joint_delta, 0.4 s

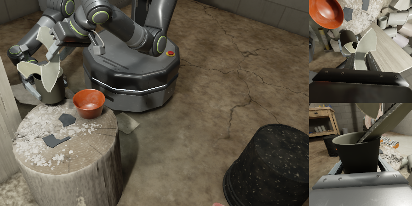R joints 29 -3 44 85 -69 75, 573 43 363, 17 97 -17, 99 -17 0, 94. L joints 34 9 99 -137 104 102, 586 116 541, 27 -55 -79, 91 -12 39, 34. Torso joints 304. Camera 1027 672 989, -67 -32 -67, -52 85 11

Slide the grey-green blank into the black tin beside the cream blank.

R500500501500500500494 L526453491523514792494
